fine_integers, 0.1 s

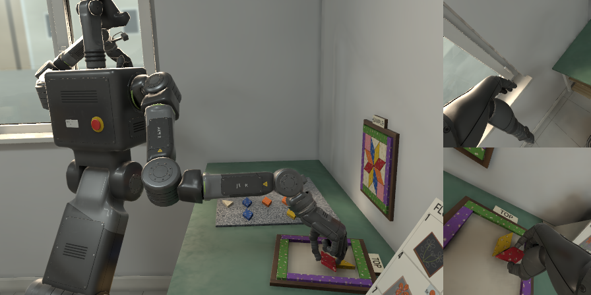R -89 -736 40, 1 0 -100, 1 -100 0, 19, tips 15 22 124, 15 69 125, 7 44 71, -10 41 63, -21 40 57. L 386 199 479, 0 0 -100, -100 0 0, 96, tips 15 12 123, 21 -106 124, 4 -106 125, -13 -107 122, -28 -104 102. Base. Camera -929 -822 527, 89 39 -23, 39 -92 -4
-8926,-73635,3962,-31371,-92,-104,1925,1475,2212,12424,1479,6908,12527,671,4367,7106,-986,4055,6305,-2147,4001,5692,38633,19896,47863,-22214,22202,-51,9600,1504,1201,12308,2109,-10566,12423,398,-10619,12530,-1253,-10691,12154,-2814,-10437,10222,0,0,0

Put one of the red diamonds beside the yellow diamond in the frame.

-9197,-73685,3377,-31394,-74,-75,440,1477,2489,12378,1502,6679,12550,663,4366,7152,-991,4057,6349,-2114,3991,5730,38601,19893,47857,-22227,22210,-27,9600,1504,1201,12308,2109,-10566,12423,398,-10619,12530,-1253,-10691,12154,-2814,-10437,10222,0,-1,-3
